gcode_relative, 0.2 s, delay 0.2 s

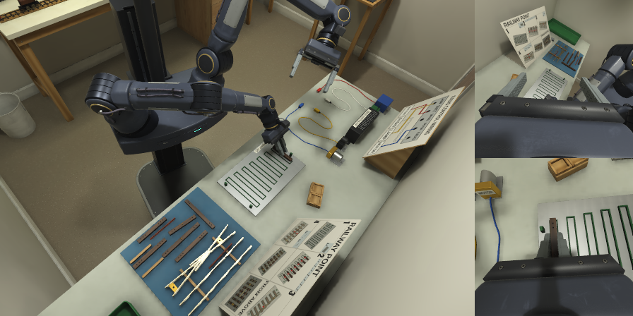R 392 354 43, 60 17 -78, 26 -96 -1, 13. L 378 378 407, 47 -71 -52, -74 -64 20, 110. Base. Camera 842 -231 1015, -44 34 -83, 52 85 7

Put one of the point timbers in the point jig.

T1 G91 G1 X-0.9 Y-0.4 Z-4.3 A0.0 B0.0 C0.0 S0.3
